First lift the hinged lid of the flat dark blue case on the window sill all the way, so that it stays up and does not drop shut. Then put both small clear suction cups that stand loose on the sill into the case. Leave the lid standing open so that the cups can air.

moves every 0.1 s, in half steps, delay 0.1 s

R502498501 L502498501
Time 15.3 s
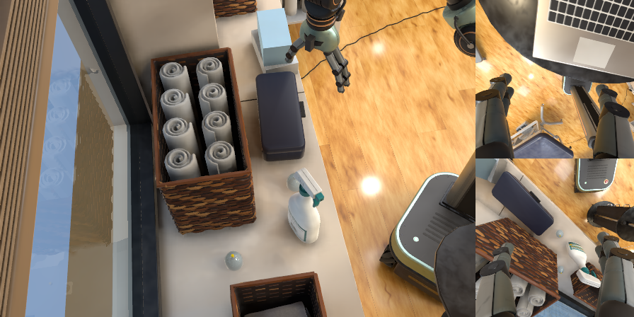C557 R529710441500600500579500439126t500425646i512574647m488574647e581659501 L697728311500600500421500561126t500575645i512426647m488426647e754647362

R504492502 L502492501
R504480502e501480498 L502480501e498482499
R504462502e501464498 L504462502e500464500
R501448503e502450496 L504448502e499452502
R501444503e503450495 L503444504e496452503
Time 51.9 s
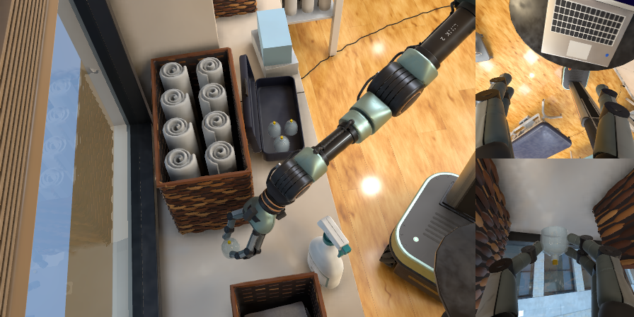C557 R476771361439572468547500411034t500474645i512527647m488523646e573715429 L698691310500600500421500561126t500575645i512426647m488426647e755610362

R526502506494506495500
R537506511490510493500
R554508517488514492500
R568508528486518491500
R571506547486520491500
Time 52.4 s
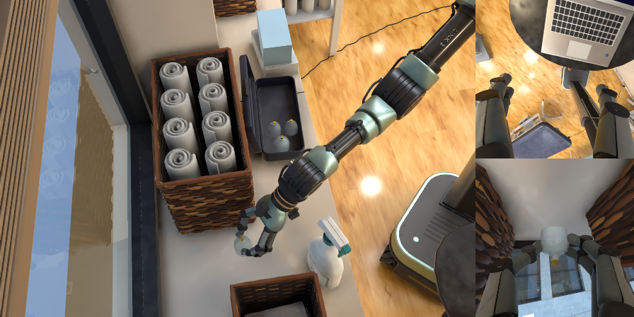C557 R487773364440573468537490408034t500474645i512527647m488523646e581730437 L698691310500600500421500561126t500575645i512426647m488426647e755610362

R567506568487524494500
R556504587491526496500
R545502601493526497500
R530500608495524497500
R524500611496524498500
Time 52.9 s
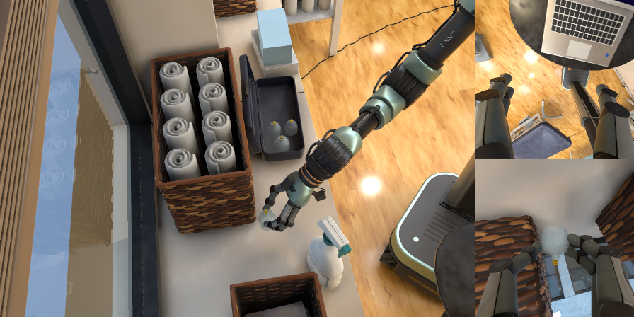C557 R500774386437573475516481403034t500474645i512527647m488523646e589744459 L698691310500600500421500561126t500575645i512426647m488426647e754610362

R517498612500524500500
R513496613502524501500
R511494612502524501500
R511494612502524501500
R509494611504522502500
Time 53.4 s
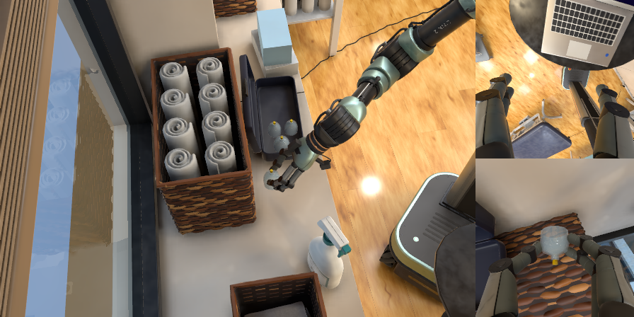C557 R503773414433573489496481402034t500474645i512527647m488523646e589743485 L698691311500600500421500561126t500575645i512426647m488426647e754610362

R508492613505524503500
R509492611507524503500
R507492610507524503500
R507494610509526504500
R507492610509526504500
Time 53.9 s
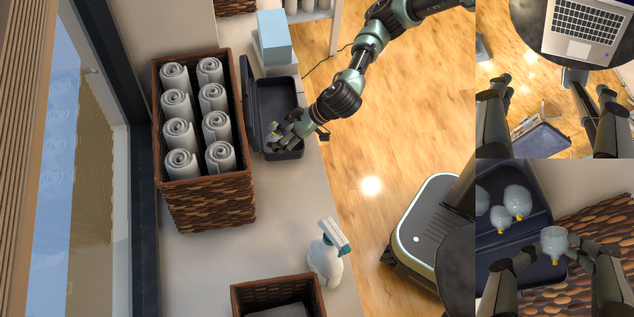C557 R505772443430571507476486404034t500474645i512527647m488523646e583727509 L698691311500600500421500561126t500575645i512426647m488426647e754610362

R507494610512528503500
R505494609512528503500
R505496609513530504500
R507496610515530505500
R510500609515530505500
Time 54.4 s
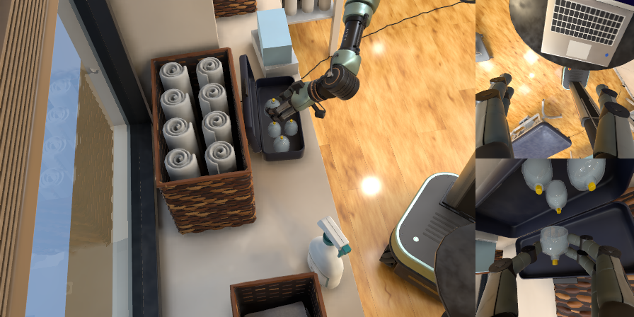C557 R506771471432566532453495412034t500474645i512527647m488523646e574702520 L697691311500600500421500561126t500575645i512426647m488426647e754610362

R508506604513530504500
R506520585509524500500
R504532562504516495500
R504530529501508494500
R504520506498502495500
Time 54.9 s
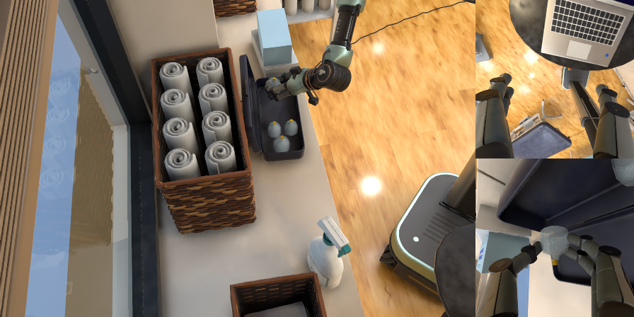C557 R507777490439563548439501421034t500474645i512527647m488523646e573697521 L697691311500600500421500561126t500575645i512426647m488426647e754610362

hold
R502500496
hold
L502500501
hold
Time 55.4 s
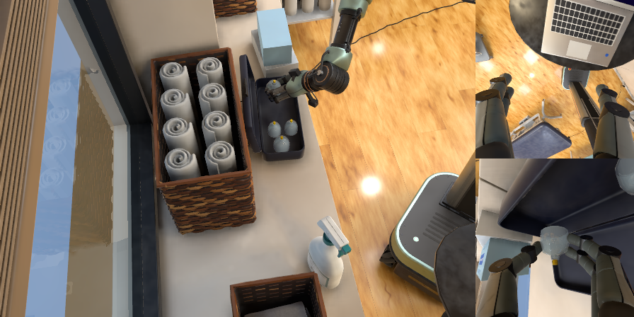C557 R507779489440564547439501421034t500474645i512527647m488523646e575700522 L697691311500600500421500561126t500575645i512426647m488426647e754609362

R501504503498500499500
R499514502496500498500t500511497
R498532499495500496500
R499546497493498492500
R501546498493498492500
R503538499495500493500
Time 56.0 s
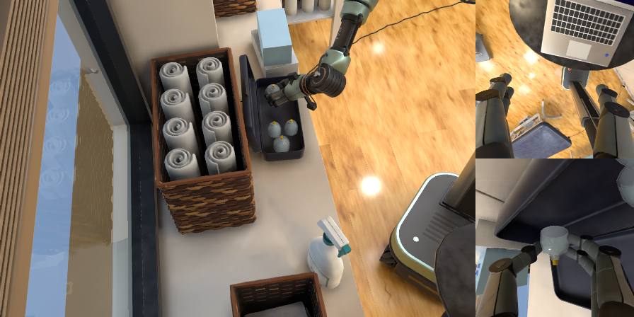C557 R507786489442569544439500420034t500474645i512527647m488523646e580710522 L697691311500600500421500561126t500575645i512426647m488426647e754609362

R503528499495500496500
R503520499495500496500t500508497i500492498m500496499
R502510501t500503500i500497500m500499500
Rt500499500i500501500m500501500
Rt500498500i500502500m500502500
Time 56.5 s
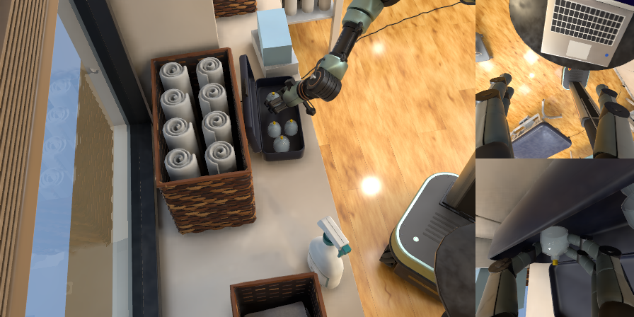C557 R507792489445572542439500421035t500473646i512527647m488524646e583715521 L697691311500600500421500561126t500575645i512426647m488426647e754609362

Rt500497500i500503500m500504500
Rt500496500i500504500m500505500
R502498501t500491500i500508500m500510500
Rt500493500i500506500
hold
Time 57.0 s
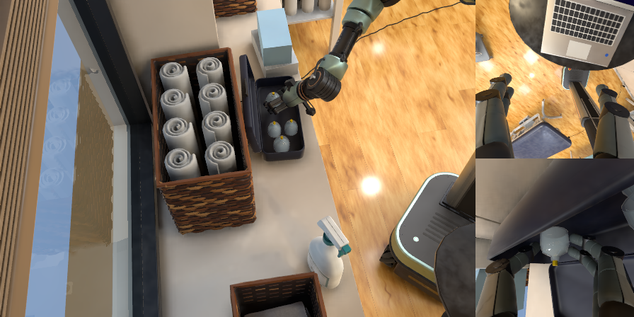C557 R507792489445572542439500421049t500466646i512534647m488532646e583715521 L697691311500600500421500561126t500575645i512426647m488426647e754609362

hold
hold
hold
hold
hold
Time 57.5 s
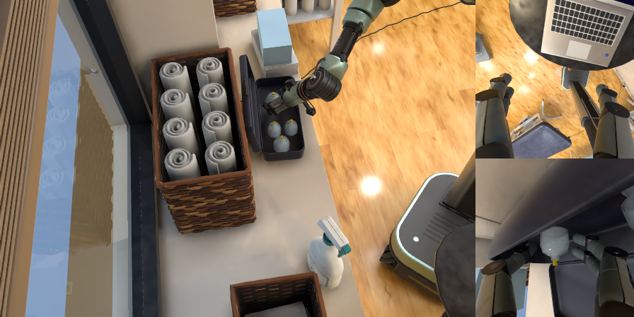C557 R507792489445572542439500421055t500463646i512536647m488535646e583715521 L697691311500600500421500561126t500575645i512426647m488426647e754609362

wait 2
R503488499501500503500
R502474501504500506500
R500452504506500510500
R501436503508500511500t500496500i500504500m500505501
R503426475501504507500
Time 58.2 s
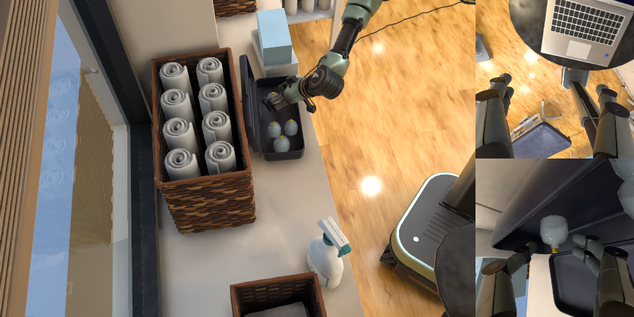C557 R506784489441567545439500420056t500463646i512536647m488536646e578707522 L697691311500600500421500561126t500575645i512426647m488426647e754609362

R508430442491508500500m500504500
R509436416479512492500t500498500i500502500
R511446408473512487500
R512454406469510485500
R513460404468510483500
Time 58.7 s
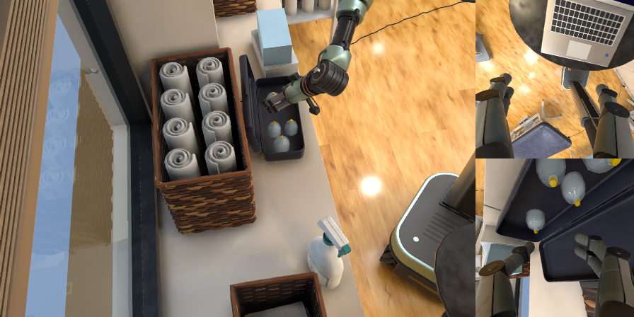C557 R509769469449578537432491427064t500459646i512540647m488540647e573705517 L697691310500600500421500561126t500575645i512426647m488426647e754609362

R514462407467508482500
R513462409467508482500
R513460409467506480500
R513462409467506480500
R511460408467504480500
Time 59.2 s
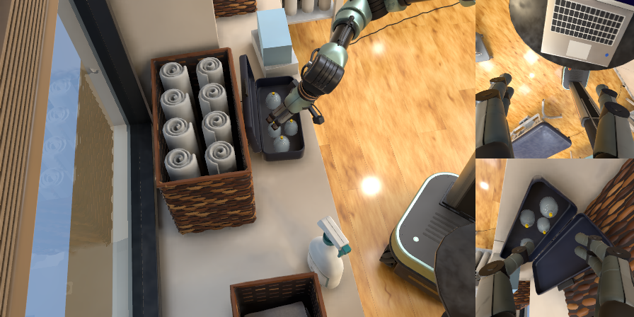C557 R512760444467593515425483436064t500459646i512540647m488540646e571717504 L697691311500600500421500561126t500575645i512426647m488426647e754609362

R512462410469504481500
R512460410468504478500
R515460409469504476500
R513458409471504477500
R514458407471504477500
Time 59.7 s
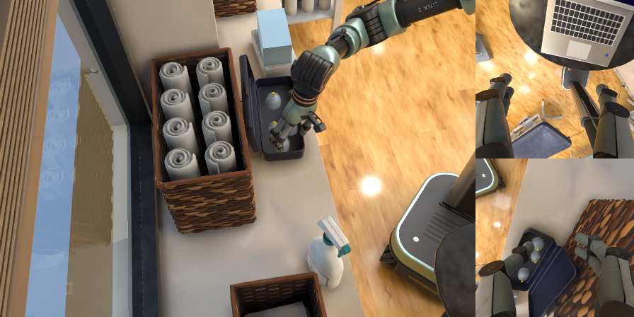C557 R515751420486598490419483443064t500459646i512540647m488540646e568723485 L697691311500600500421500561126t500575645i512426647m488426647e754609362

R515456403469502476500
R516454401469502476500
R515454403472502475500
R516454406474502476500
R517452404476502475500
